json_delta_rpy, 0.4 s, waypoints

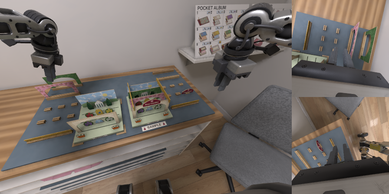R 394 -332 1051, 0 -16 -99, -100 0 0, 18. L 531 381 1046, -8 41 -91, 99 17 -1, 18. Base. Head -6 46. Camera 120 -8 1299, 69 -7 -72, -10 -100 0

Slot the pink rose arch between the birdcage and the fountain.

{"right": {"position": {"x": 0.0, "y": 0.1, "z": 0.0}}, "left": {"position": {"x": 56.4, "y": 41.6, "z": -36.9}, "rotation": {"roll": 0.4, "pitch": -0.5, "yaw": 0.0}}}
